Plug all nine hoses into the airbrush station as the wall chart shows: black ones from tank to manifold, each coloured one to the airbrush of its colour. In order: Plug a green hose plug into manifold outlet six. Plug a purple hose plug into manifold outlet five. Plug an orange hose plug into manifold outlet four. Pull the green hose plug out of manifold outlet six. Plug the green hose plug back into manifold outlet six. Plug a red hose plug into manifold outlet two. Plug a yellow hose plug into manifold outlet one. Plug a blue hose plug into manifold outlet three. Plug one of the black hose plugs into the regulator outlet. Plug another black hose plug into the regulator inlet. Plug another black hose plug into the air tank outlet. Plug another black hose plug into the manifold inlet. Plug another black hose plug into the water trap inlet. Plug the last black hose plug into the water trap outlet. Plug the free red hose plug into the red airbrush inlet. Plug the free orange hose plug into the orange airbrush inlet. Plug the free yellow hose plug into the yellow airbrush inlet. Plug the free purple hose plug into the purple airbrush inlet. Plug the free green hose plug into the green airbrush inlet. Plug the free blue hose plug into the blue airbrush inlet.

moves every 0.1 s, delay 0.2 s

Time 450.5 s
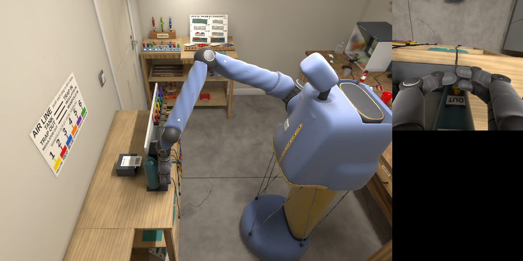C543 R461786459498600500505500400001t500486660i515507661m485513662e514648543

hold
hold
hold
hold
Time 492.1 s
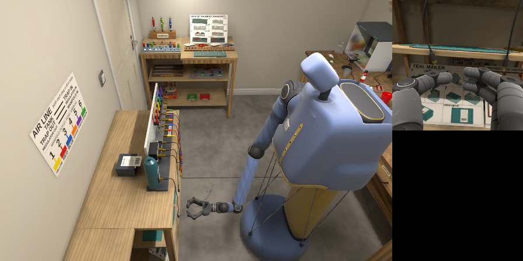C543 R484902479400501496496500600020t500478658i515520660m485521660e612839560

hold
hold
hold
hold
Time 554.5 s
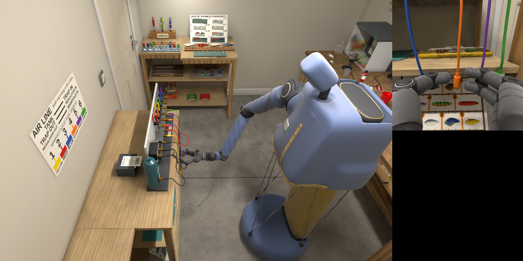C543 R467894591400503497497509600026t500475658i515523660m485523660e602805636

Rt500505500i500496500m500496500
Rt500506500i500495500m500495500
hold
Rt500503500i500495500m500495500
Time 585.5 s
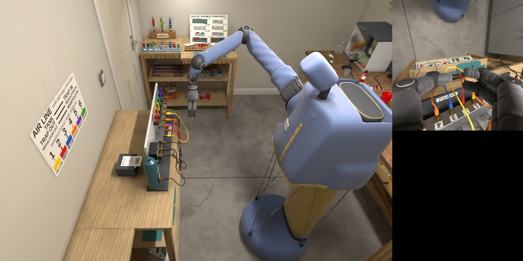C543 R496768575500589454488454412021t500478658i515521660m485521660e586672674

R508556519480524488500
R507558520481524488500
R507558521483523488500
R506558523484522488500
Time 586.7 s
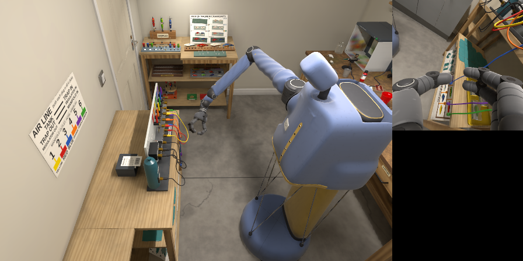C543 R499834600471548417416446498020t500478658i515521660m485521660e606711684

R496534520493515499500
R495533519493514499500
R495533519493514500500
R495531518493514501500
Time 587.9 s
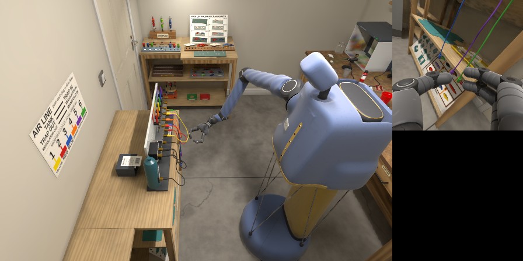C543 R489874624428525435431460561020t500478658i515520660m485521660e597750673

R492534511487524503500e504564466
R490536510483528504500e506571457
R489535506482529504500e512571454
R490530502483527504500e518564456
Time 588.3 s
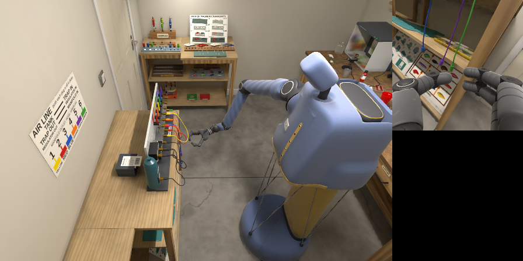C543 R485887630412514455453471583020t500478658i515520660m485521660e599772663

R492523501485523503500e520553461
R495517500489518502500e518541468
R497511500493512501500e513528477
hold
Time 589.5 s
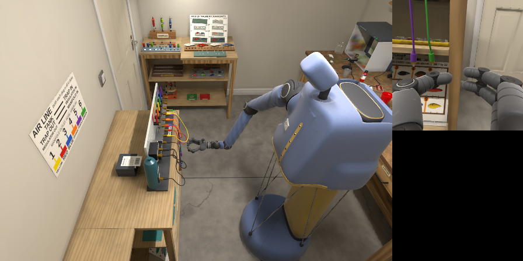C543 R478902632400501497497500600021t500477658i515521660m485521660e610803642

R485486469501500506500e507521478
R482487475501500506500e503519476
R479490483e495514481
R479493491
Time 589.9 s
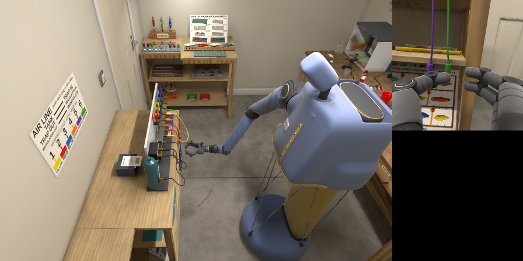C543 R474897619400493497497498600026t500475658i515523660m485523660e613809636

R482495497
R488497498
R493497499
R493496500t500499502
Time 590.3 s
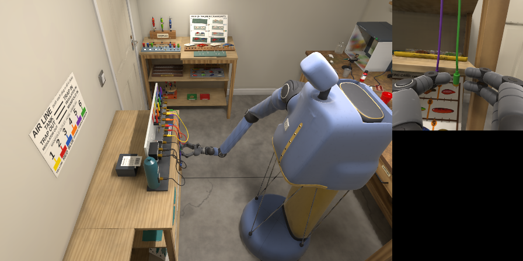C543 R466895614401490497497498600025t500475658i515523660m485523660e611813630

hold
R494496500
Rt500499503
hold
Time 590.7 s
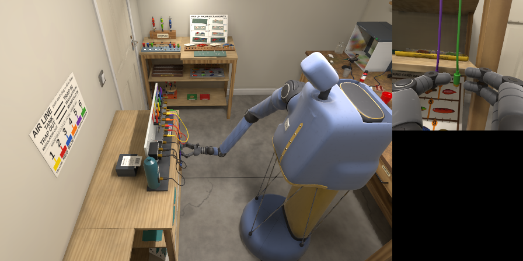C543 R465895614401490495495498600025t500476657i515523660m485523660e611813630

Rt500498503
R490495499
R486494499500504501500t500498503
R485494499
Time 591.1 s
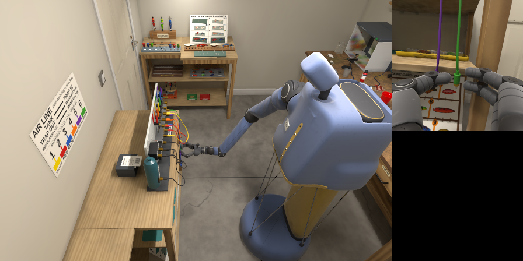C543 R465895614401490494494498600025t500476658i515523660m485523660e611812631

Rt500497504
R485494500500505500500
hold
hold
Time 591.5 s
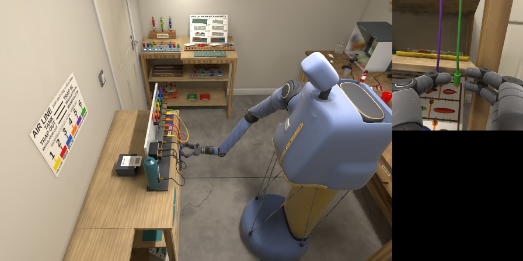C543 R465895614401490493494498600024t500476657i515523660m485523660e610813630

Rt500496505
hold
R483493499499507501500e496510485
R479492499499508502500e496513481
R478491499499508502500e493512481
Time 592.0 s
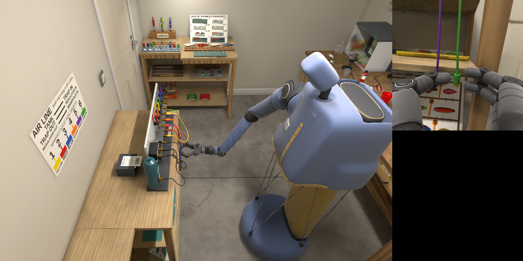C543 R465895614401491493493498600025t500476657i515523660m485523660e611812631

Rt500495506
R478491500500508501500
Rt500495507
R478492500t500494507
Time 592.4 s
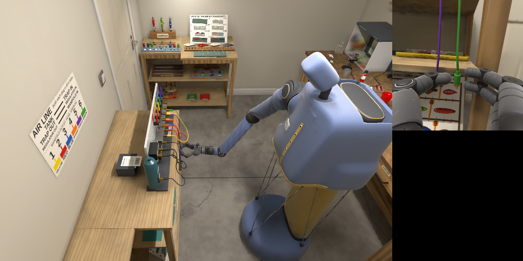C543 R465895614401490494494499600025t500476657i515523660m485523660e613814630

hold
R475491500500509501500t500494507
R471491500500511501500t500494508
R500499499500500500500i500499500
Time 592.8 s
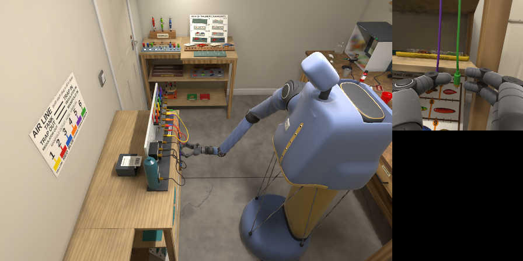C543 R465895614401490494494499600025t500476657i515523660m485523660e613813630

R500499500t500495508
Rt500499501
Rt500504495
Rt500503496
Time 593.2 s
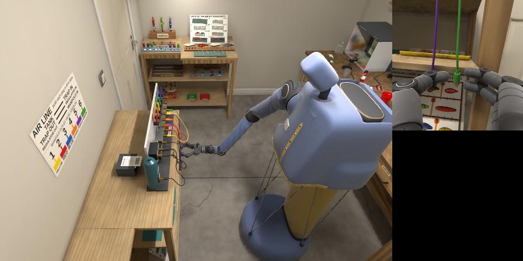C543 R465895613401491490490499599028t500473663i515523660m485523660e613812631

Rt500504496
Rt500502498
hold
hold
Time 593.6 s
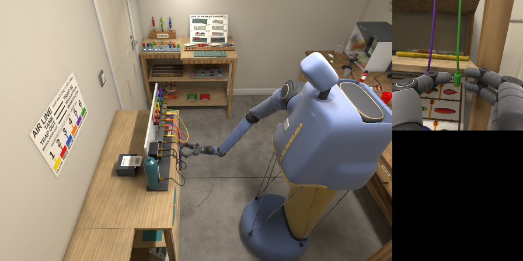C543 R465895614401490493493499600025t500476659i515522660m485523660e613813630

hold
hold
hold
hold
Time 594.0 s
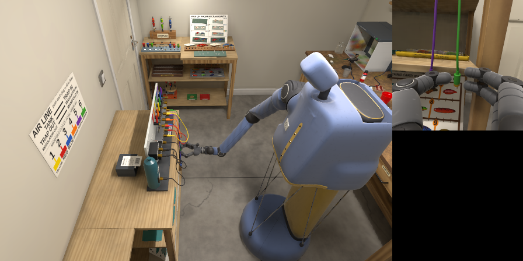C543 R465895614401491494494499600024t500476658i515522660m485523660e613814630

R509501502500501497500t500497500i500503500m500502500
R518505505500503495500
R525507508500503493500m500502500e515490517
R526508508499503493500e515489517
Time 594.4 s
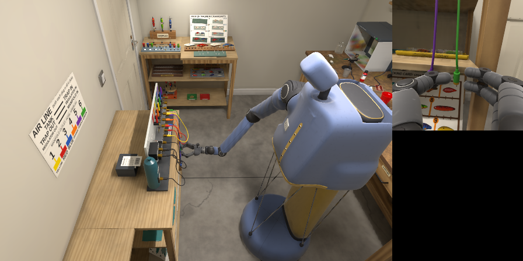C543 R467896615400493495495499600026t500475658i515524660m485524660e614813631

R524507508499502495500e513493512
R521507506
R515504504
R510502504501500500500
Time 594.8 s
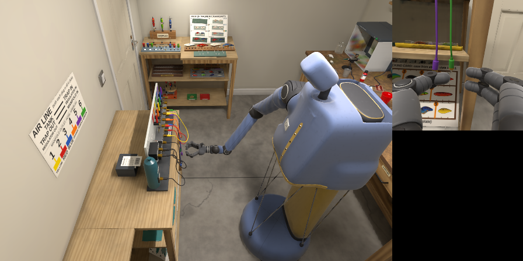C543 R477900618400501499499500600029t500473658i515525660m485525660e621809639

R506501502
hold
hold
hold
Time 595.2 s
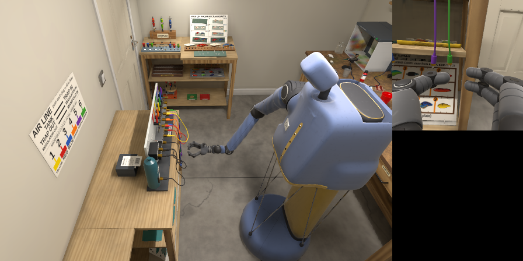C543 R481902620400502499499500600029t500473658i515525660m485525660e624809639

hold
hold
R498494490497501500500t500501500
R494490480494502500500t500504499i500498499m500498499
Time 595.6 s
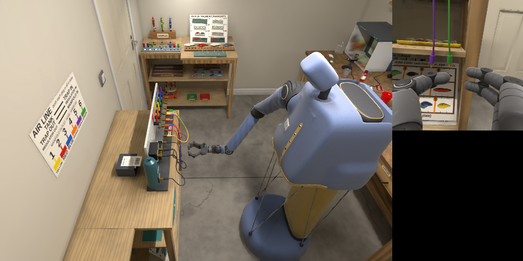C543 R481902620400502499499500600029t500473658i515525660m485525660e624809639

R492487472492502501500t500502500i500498500m500498500
R490486469491502501500t500503499i500498499m500498499e496505494
R485486470491502500500t500505498i500496498m500496498e492505493
R480488476492502500500t500499501i500500501m500500501e490506490
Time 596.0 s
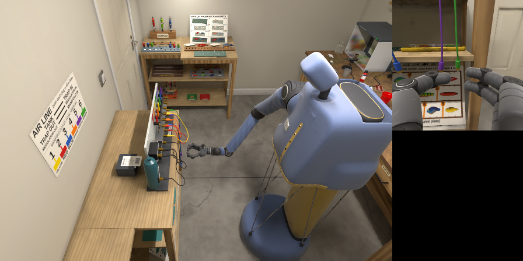C543 R478898612400501501501509600026t500476658i515524660m485524660e624810638

R479492485m500500501e488506490
R479496493e486505491
R482497499e488504493
R488498499500500500500e491503495
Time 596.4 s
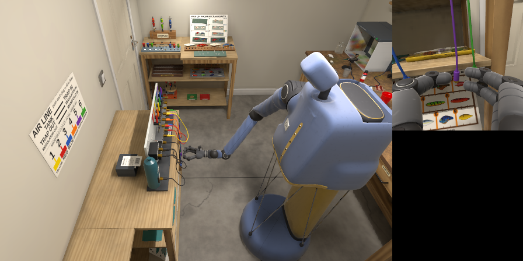C543 R472895603400502503504518598024t500477658i515523660m485523660e621811635

R495498500
hold
hold
hold
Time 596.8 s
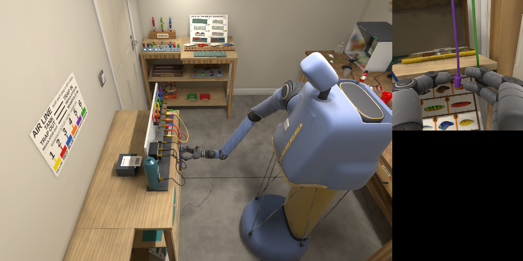C543 R466895603400502503504518598026t500475659i515524660m485523660e617812633

Rt500505500i500495500m500496500
Rm500495500
Rt500505500i500494500m500495500
Rt500503500i500494500m500495500
Rt500503500i500495500m500495500
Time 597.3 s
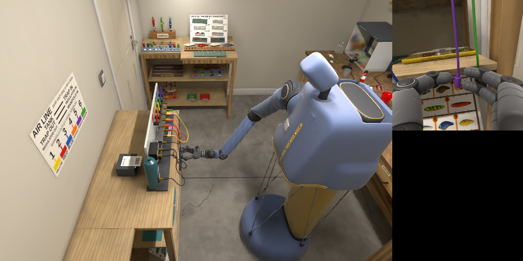C543 R466895603400502503504518598022t500477659i515522660m485521660e617812633

Rt500503500i500494500m500495500
Rt500504500i500494500m500495500
Rt500501500i500494500m500495500
Rt500499499i500494499m500500499
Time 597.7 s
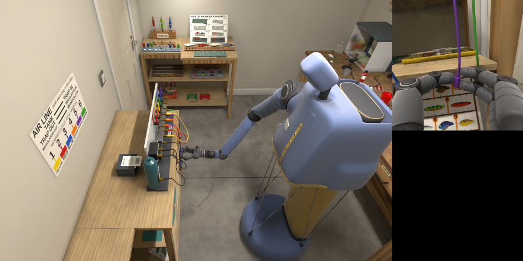C543 R466895603400502503504518598011t500482659i515515660m485516660e617812633

Rt500502499i500498499m500498499
Rt500505498i500497498m500497498
Ri500498498
Rt500505498
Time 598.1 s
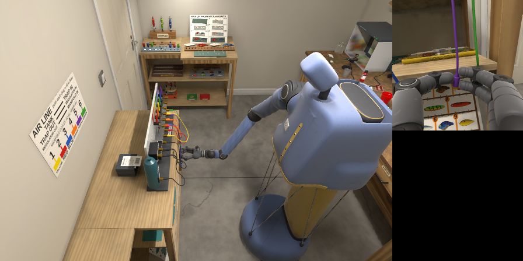C543 R466895603400502503504518598008t500481659i515510661m485514660e617812633

Ri500497498
hold
hold
R511493500499501501500t500508496i500493496m500493497
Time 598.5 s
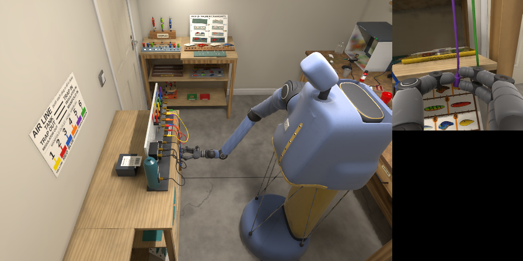C543 R466895603400502503504518598007t500483659i515511661m485513660e617812633

R522487500500500500500t500514492i500488493m500488494
R533478501506496499500t500518488i500484490m500484491
R536469502513490498500t500518488
R532466503519484498500
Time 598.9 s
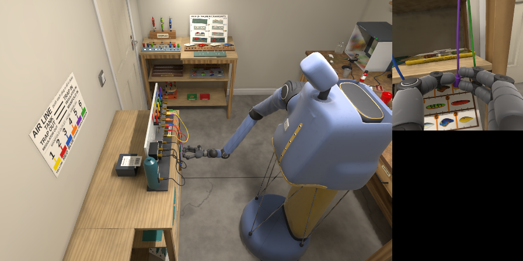C543 R472891603400502503504517598005t500484659i515511660m485513660e621811636

R525466503522480498500
R519465504524478497500
R517464505523477497500
R516461506523476497500
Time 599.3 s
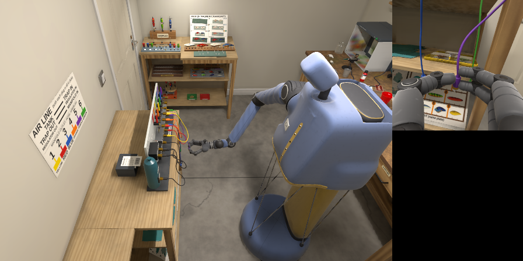C543 R484878604402507483482490598004t500485658i515510660m485512660e626791657

R515458505523475497500
R513453506524473497500
R512450506524473498500
R511446506524472499500
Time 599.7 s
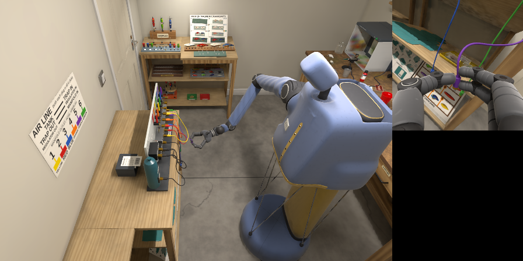C543 R490862606412521457452460578004t500485658i515510660m485512660e625762675

R510442506523472500500
R508439506522473501500
R507438506521474503500
R506437506521474504500
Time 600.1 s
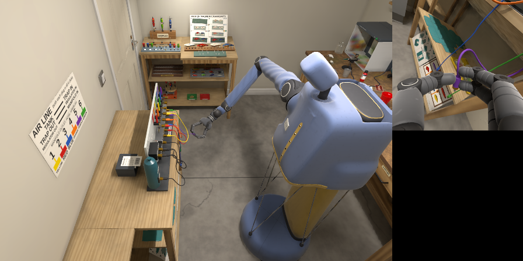C543 R495841608432539438431439538004t500485658i515510660m485512660e626730686

R503436506520475505500
R500436505519475506500
R498436505518475507500
R495436505518476508500
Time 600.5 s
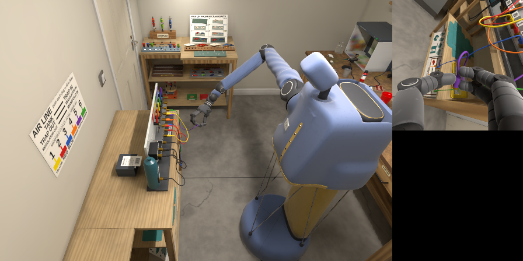C543 R498816610450554432430428494004t500485658i515510660m485512660e632709689

R493436504519476508500
R492437502520475508500
R492441502520476506500
R491445502520477505500
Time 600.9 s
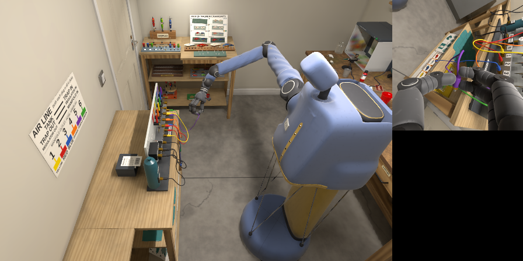C543 R496791612465567434449427454004t500485658i515510660m485512660e633703689

R493459501516482502500e460520495
R496477499510490500500e470513496
R498488499506495499500
R499491499504496499500
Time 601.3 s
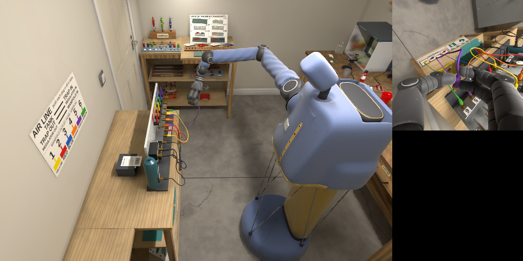C543 R494774614476578443469438428004t500485657i515510660m485512660e622709688

R498492499504496500500
R498492499504497500500
R498492498504497500500
R499492499503497500500
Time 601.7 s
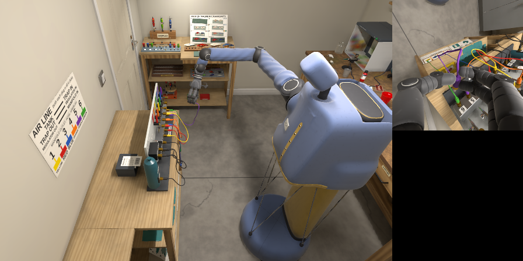C543 R493770614479583447475444421004t500485657i515510660m485512660e616712686

R499492499503497500500
R499492499504497500500
R499492499504497499500
R499493499504497500500
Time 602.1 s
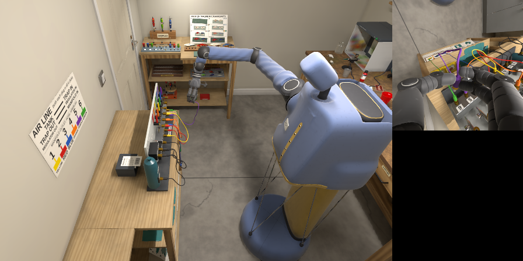C543 R492768614481584450478446419004t500485657i515510660m485512660e611713685

R498492499504497500500e489497498
R499492498504497500500e490490499
R498491498504497500500e491489498
R499492499504497500500e492486499
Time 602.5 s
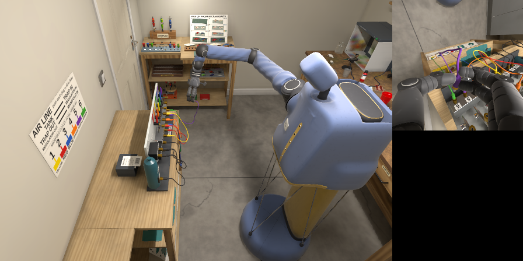C543 R491765614483587454482452414004t500485657i515510660m485512660e607713684

R500494499503497500500e495484500
R499493500504498500500e494485500
R498492499504498500500e493484499
R498495499504498499500e492485498
